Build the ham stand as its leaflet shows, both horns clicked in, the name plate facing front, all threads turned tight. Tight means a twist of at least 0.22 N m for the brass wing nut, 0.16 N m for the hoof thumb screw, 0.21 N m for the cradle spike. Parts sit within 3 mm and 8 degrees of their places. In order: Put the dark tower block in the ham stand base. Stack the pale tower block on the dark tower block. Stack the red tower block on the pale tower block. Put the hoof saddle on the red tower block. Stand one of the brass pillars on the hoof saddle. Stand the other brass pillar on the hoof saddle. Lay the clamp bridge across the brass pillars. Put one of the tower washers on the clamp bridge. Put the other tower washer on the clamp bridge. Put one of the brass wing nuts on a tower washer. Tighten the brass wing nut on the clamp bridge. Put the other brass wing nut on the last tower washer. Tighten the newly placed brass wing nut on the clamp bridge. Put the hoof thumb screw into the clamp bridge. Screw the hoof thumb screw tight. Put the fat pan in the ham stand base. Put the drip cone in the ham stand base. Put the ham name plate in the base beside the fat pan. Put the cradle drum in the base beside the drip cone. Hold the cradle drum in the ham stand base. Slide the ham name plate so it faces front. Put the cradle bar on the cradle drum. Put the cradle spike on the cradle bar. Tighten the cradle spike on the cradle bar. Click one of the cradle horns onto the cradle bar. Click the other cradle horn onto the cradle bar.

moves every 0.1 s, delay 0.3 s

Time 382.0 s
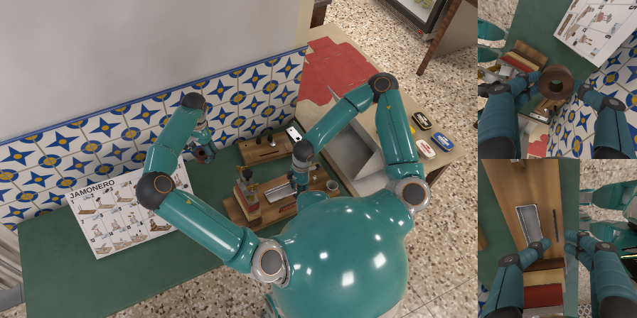C555 R553787418501600496535496407020t500481645i512518647m488518646e607691449 L470745432500600499421501562044t500530645i512469646m488468646e449682357

R548483533500517500500e565503485 L557526512501508500500
R546485531500517499500e558506483 L557527506500507500500
R544484531501517499500e552506479 L558525503500508500500
R543485529501517499500 L558525502500508499500
R544486527501518499500 L559526502500508499500
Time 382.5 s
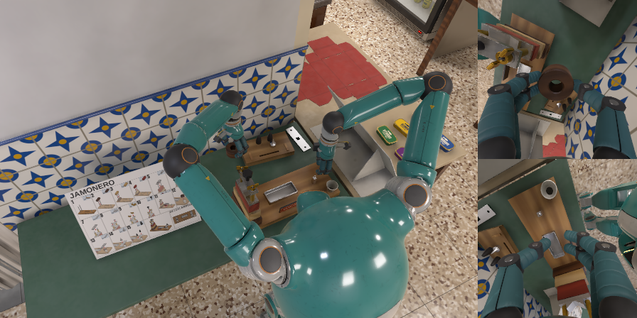C555 R576773435499600496506496400020t500481645i512518647m488518646e642685443 L497760445500600499431501572044t500530645i512469646m488468646e462685380

R545486524501518499500 L559526503500508500500
R546486521501517500500 L559526503500507500500
R548485517500517500500 L559526503500507499500e543513524
R550485513500517499500 L559525503500507499500
R551485510501517499500 L559525503500507500500
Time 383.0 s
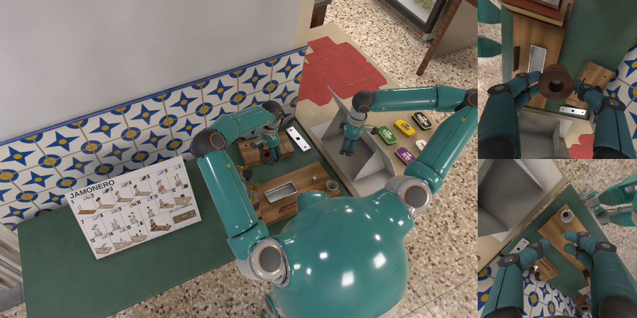C555 R602764451499600498471498404020t500481645i512518647m488518646e673693428 L532775447499600498443501582044t500530645i512469646m488468646e483691398

R554485508501517499500 L559527502500506500500
R556484507500518499500 L558526502501506500500
R558484507500517499500 L554526502501505499500
R559484507500516499500e516523475 L549526502500504499500
R556485507500514499500e512520479 L535522502500503500500
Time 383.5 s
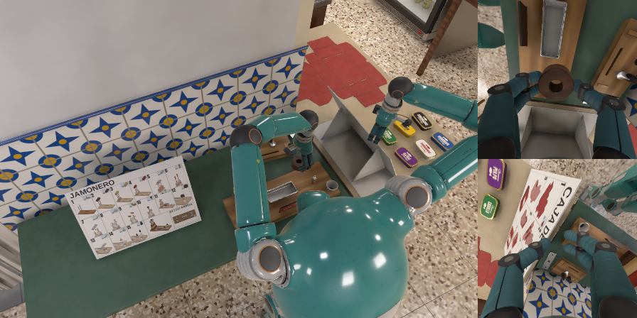C555 R630755456498600499442498419020t500481645i512518647m488518646e689705411 L563789448499600497453502588044t500530645i512469646m488468646e509701408

R550486507501512498500e507514486 L522517501
R539489506500509498500 L509510501
R527491504500505499500 L502503500
R514495502500502499500
hold
